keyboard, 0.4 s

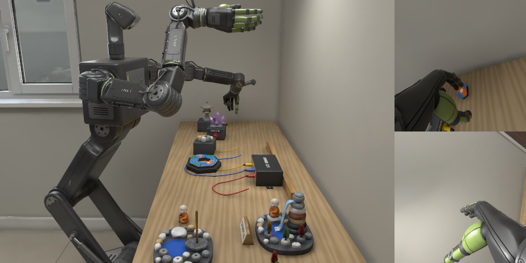R 165 -51 1259, 88 -15 44, 47 23 -85, 96, tips 15 -12 123, 21 106 124, 4 106 125, -13 107 122, -28 104 102. L 208 471 2127, 4 100 6, 36 4 -93, 57, tips 15 -11 124, 24 -83 126, 7 -83 126, -10 -40 66, -22 -39 59. Base. Camera 579, 0 27 96, 100 1 0

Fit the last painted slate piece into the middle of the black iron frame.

L> a50 f49 w49 k2 q1 j3
